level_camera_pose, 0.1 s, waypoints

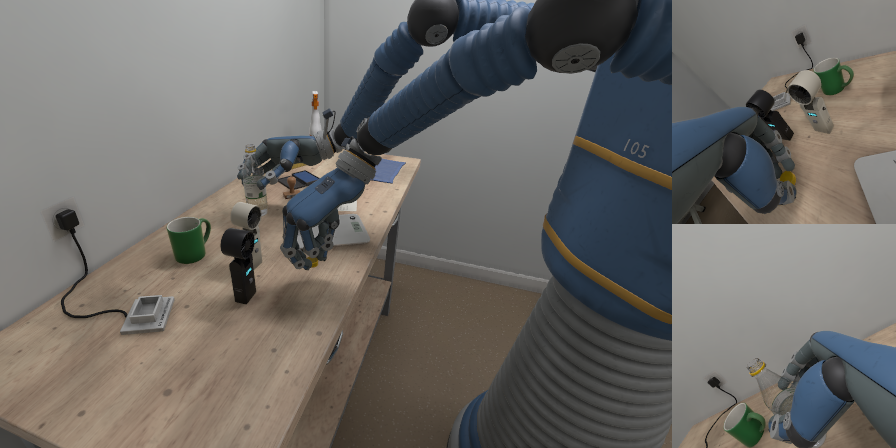R -233 431 1012, -55 43 -72, -79 0 61, 51, tips 27 35 197, 37 111 199, 7 112 199, -22 109 193. L -51 509 740, -1 100 0, 87 1 50, 20, tips 26 -50 199, 42 -96 200, 11 -96 200, -19 -69 90. Camera 1486, 1 50 87, 100 -1 0
R442608503445543428421500561051t500500500i500500500m500500500r500500500 L487627435499600500587501550020t500500500i500500500m500500500r500500500

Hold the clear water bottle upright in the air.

R457602490446542427420500560036t501518497i500490497m500494498r500497499 L491612425500600500572500570006t501487497i499506498m500504498
